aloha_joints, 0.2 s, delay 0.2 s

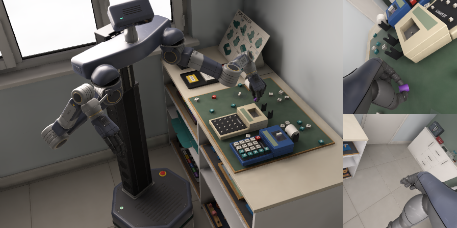R joints 104 69 -37 130 94 -108 15, 276 -364 320, 1 0 -100, 100 1 1, 96, tips 15 -12 123, 21 106 124, 4 106 125, -13 107 122, -28 104 102. L joints 25 72 101 77 -42 -96 -132, 361 552 47, 4 9 -99, -93 37 -1, 5, tips 16 -32 124, 16 -59 125, 7 -45 63, -10 -43 56, -22 -42 51. Torso joints 592. Base. Camera 1314 -1035 1406, -56 55 -62, 73 68 -7
[0.435, 1.256, 1.762, 1.346, -0.732, -1.673, -2.298, 0.05, 0.016, -0.032, 0.124, 0.016, -0.059, 0.125, 0.007, -0.045, 0.063, -0.010, -0.043, 0.056, -0.022, -0.042, 0.051, 1.817, 1.198, -0.637, 2.261, 1.644, -1.894, 0.256, 1.00, 0.015, -0.012, 0.123, 0.021, 0.106, 0.124, 0.004, 0.106, 0.125, -0.013, 0.107, 0.122, -0.028, 0.104, 0.102, 0.592, 0.000, 0.000, 0.000]

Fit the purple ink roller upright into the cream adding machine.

[0.232, 1.107, 1.877, 1.648, -0.265, -1.626, -2.768, 0.00, 0.017, -0.045, 0.120, 0.018, -0.047, 0.120, 0.007, -0.045, 0.063, -0.010, -0.043, 0.055, -0.022, -0.042, 0.051, 1.819, 1.193, -0.640, 2.263, 1.641, -1.893, 0.254, 1.00, 0.015, -0.012, 0.123, 0.021, 0.106, 0.124, 0.004, 0.106, 0.125, -0.013, 0.107, 0.122, -0.028, 0.104, 0.102, 0.593, 0.000, 0.000, 0.000]
